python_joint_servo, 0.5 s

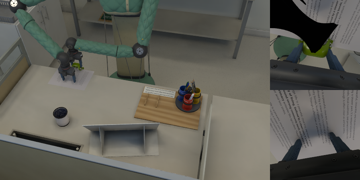R joints 53 66 -95 114 -124 62 68, 534 -378 13, 0 0 -100, 17 99 0, 80. L joints 33 -6 -85 93 33 -100 81, 382 -353 30, 0 0 -100, -17 -99 0, 65. Torso joints 836. Base. Camera 2026 310 1519, -68 -9 -72, -10 99 -3
right.servo_j([0.918, 1.149, -1.664, 1.995, -2.160, 1.085, 1.180])
right.gripper.move(0.080)
left.servo_j([0.574, -0.105, -1.489, 1.616, 0.569, -1.737, 1.411])
left.gripper.move(0.065)
torso.move(0.836)
base.move(0.000, 0.000, 0.000)

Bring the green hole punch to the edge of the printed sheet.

right.servo_j([0.916, 1.146, -1.666, 1.992, -2.163, 1.088, 1.182])
left.servo_j([0.577, -0.105, -1.484, 1.609, 0.573, -1.733, 1.404])
left.gripper.move(0.055)
